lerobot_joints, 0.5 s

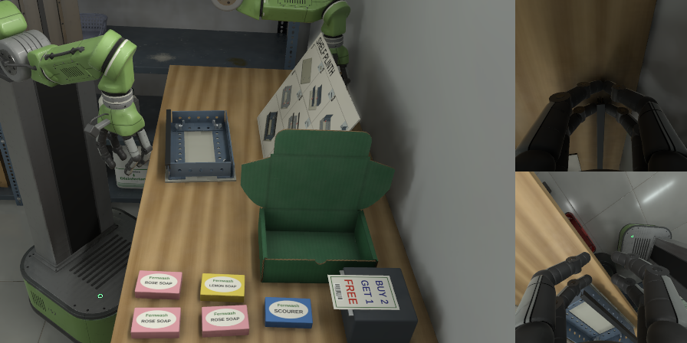R joints 1 -26 62 79 117 152 -69, 431 -201 95, 1 0 -100, -100 -9 -1, 27, tips 18 -21 146, 18 22 147, -18 22 147, -18 -22 147. L joints 36 36 17 36 153 98 -30, 568 533 16, 14 3 -99, 80 59 13, 0, tips 18 8 146, 18 -4 146, -18 -12 146, -18 13 146. Torso joints 832. Base. Camera 1151 -819 791, -42 68 -61, 82 56 6
{"right_j1.pos": 0.7, "right_j2.pos": -25.8, "right_j3.pos": 62.0, "right_j4.pos": 78.6, "right_j5.pos": 116.5, "right_j6.pos": 152.0, "right_j7.pos": -69.2, "right_grip.pos": 22, "right_thumb_x.pos": 18.3, "right_thumb_y.pos": -21.5, "right_thumb_z.pos": 146.4, "right_index_x.pos": 18.4, "right_index_y.pos": 21.6, "right_index_z.pos": 146.7, "right_middle_x.pos": -18.4, "right_middle_y.pos": 22.4, "right_middle_z.pos": 146.9, "right_ring_x.pos": -18.4, "right_ring_y.pos": -21.8, "right_ring_z.pos": 146.6, "left_j1.pos": 35.9, "left_j2.pos": 35.6, "left_j3.pos": 17.2, "left_j4.pos": 36.1, "left_j5.pos": 153.4, "left_j6.pos": 97.8, "left_j7.pos": -29.9, "left_grip.pos": 0, "left_thumb_x.pos": 18.5, "left_thumb_y.pos": 8.3, "left_thumb_z.pos": 146.3, "left_index_x.pos": 18.4, "left_index_y.pos": -4.4, "left_index_z.pos": 146.2, "left_middle_x.pos": -18.4, "left_middle_y.pos": -12.5, "left_middle_z.pos": 146.1, "left_ring_x.pos": -18.4, "left_ring_y.pos": 12.6, "left_ring_z.pos": 146.1, "t1.pos": 831.9, "forward.pos": 0.0, "left.pos": 0.0, "turn_left.pos": 0.0}

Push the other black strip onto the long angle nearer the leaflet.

{"right_j1.pos": 0.7, "right_j2.pos": -25.8, "right_j3.pos": 62.0, "right_j4.pos": 78.6, "right_j5.pos": 116.5, "right_j6.pos": 152.0, "right_j7.pos": -69.3, "right_grip.pos": 21, "right_thumb_x.pos": 18.3, "right_thumb_y.pos": -21.4, "right_thumb_z.pos": 146.5, "right_index_x.pos": 18.4, "right_index_y.pos": 21.4, "right_index_z.pos": 146.6, "right_middle_x.pos": -18.4, "right_middle_y.pos": 22.3, "right_middle_z.pos": 147.0, "right_ring_x.pos": -18.4, "right_ring_y.pos": -22.1, "right_ring_z.pos": 146.7, "left_j1.pos": 35.9, "left_j2.pos": 35.2, "left_j3.pos": 17.8, "left_j4.pos": 36.4, "left_j5.pos": 153.2, "left_j6.pos": 98.5, "left_j7.pos": -30.1, "left_grip.pos": 15, "left_thumb_x.pos": 18.5, "left_thumb_y.pos": 20.3, "left_thumb_z.pos": 146.2, "left_index_x.pos": 18.4, "left_index_y.pos": -19.7, "left_index_z.pos": 146.2, "left_middle_x.pos": -18.4, "left_middle_y.pos": -19.5, "left_middle_z.pos": 146.1, "left_ring_x.pos": -18.4, "left_ring_y.pos": 19.6, "left_ring_z.pos": 146.1, "t1.pos": 831.9, "forward.pos": -0.1, "left.pos": -0.1, "turn_left.pos": 0.0}
